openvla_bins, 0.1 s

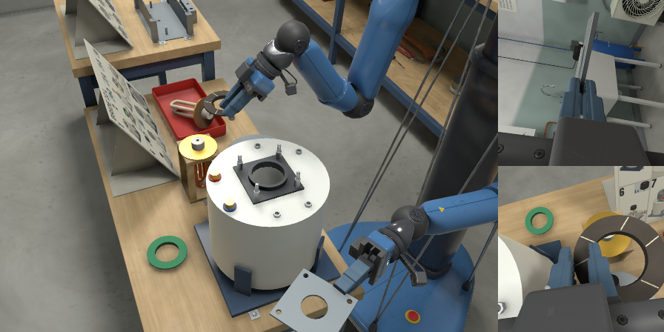R -50 -138 1144, -67 66 34, -30 -66 69, 19. L 173 225 887, -72 48 -50, 0 72 69, 5. Base. Camera 1691, 1 -72 -69

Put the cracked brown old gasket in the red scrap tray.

120 122 147 128 127 127 35 128 128 128 128 128 128 0 128 128 128
